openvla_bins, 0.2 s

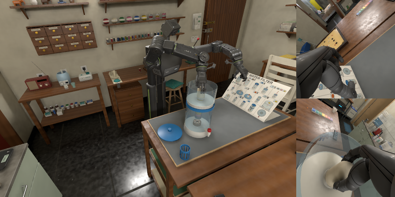R 345 -53 940, 7 86 51, -22 51 -83, 45, tips 12 5 105, 21 62 105, 6 64 106, -8 36 46, -18 35 42. L 695 -139 1124, 6 86 51, -38 -45 80, 34, tips 13 -7 93, 13 -71 93, 5 -37 62, -8 -34 56, -18 -33 50. Base. Camera 1570, -7 -85 -52

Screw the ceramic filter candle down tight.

128 127 129 126 106 115 150 127 127 128 128 130 128 128 130 128 128 128 128 128 128 128 128 128 128 128 128 128 109 128 128 128 128 128 128 128 128 128 128 128 128 128 128 128 128 128 128
